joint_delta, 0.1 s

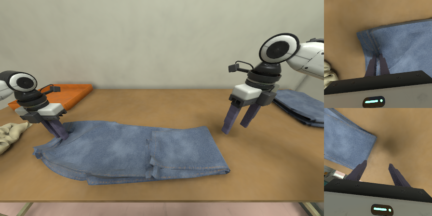R joints 106 54 -87 100 102 -104 28, 450 -276 912, 0 0 -100, 35 -94 0, 84. L joints 94 67 -89 85 91 -95 18, 481 447 818, 1 1 -100, 1 -100 -1, 12. Torso joints 216. Base. Head 0 35. Camera 158 0 1202, 82 0 -57, 0 -100 0

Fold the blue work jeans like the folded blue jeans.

R500499500499500500500499 L496501500504504504499495 B500500500
